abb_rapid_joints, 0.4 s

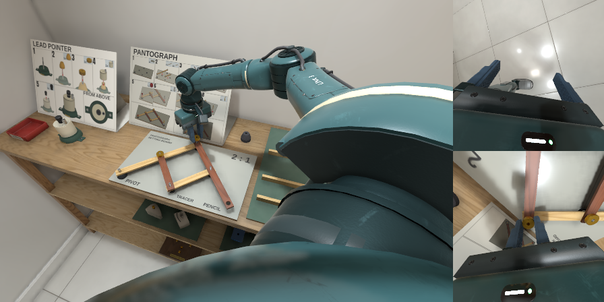R joints 76 51 -96 64 90 -70 -159, 534 -410 911, 0 0 -100, 12 99 0, 23. L joints 28 6 -119 30 66 -59 138, 200 254 547, -31 47 -82, 92 -6 -38, 110. Torso joints 498. Base. Head -48 46. Camera 82 -60 1426, 46 -52 -72, -75 -66 0
T_ROB_R: MoveAbsJ [75.9,50.8,-96.5,63.7,89.8,-70.3,-159.5], vmax, fine, tool0;
T_ROB_R: g_MoveTo 23.4;
T_ROB_L: MoveAbsJ [28.4,6.0,-118.9,30.2,66.0,-58.8,138.0], vmax, fine, tool0;
T_ROB_L: g_MoveTo 110.0;
Set_torso [498.0];
Set_base [0.0,0.0,0.0];
Set_head [-48.5,46.4];

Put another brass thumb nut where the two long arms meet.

T_ROB_R: MoveAbsJ [75.7,49.7,-98.8,62.1,91.2,-68.1,-160.1], vmax, fine, tool0;
T_ROB_R: g_MoveTo 0.0;
T_ROB_L: MoveAbsJ [28.5,6.1,-118.9,30.6,65.9,-58.9,138.2], vmax, fine, tool0;
Set_base [-0.1,0.0,0.0];
